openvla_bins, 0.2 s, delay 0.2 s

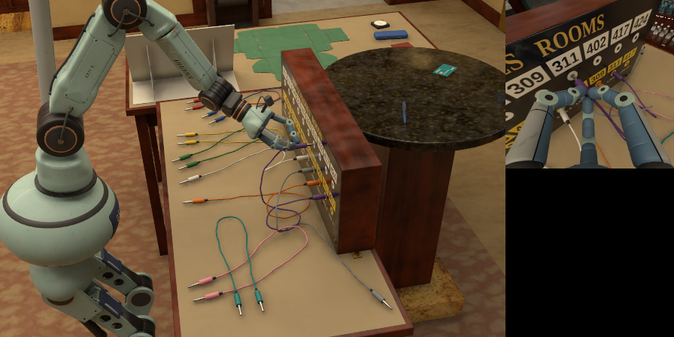R 106 -64 1618, 83 56 -3, -56 81 -18, 6, tips 0 -16 147, 9 1 145, -9 2 145. Base. Camera 1085, -4 -81 -58

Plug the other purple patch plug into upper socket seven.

136 127 129 128 128 128 0 128 128 128 128 128 128 128 128 128 128 128 128
